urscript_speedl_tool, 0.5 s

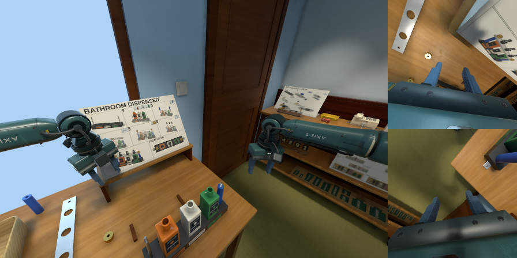R 267 392 393, 1 100 0, -100 1 -5, 63. L -295 348 326, 8 99 10, 51 -13 85, 50. Base. Camera 545, 0 46 89, 100 0 0

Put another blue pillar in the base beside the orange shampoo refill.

speedl(in_tool([0.000, 0.000, 0.000, 0.00, 0.00, 0.00]), a=5) # right
rq_move(109) # right
speedl(in_tool([0.159, -0.098, 0.006, 0.05, 0.02, -0.71]), a=5) # left
rq_move(140) # left
set_base([0.000, 0.000, 0.000])
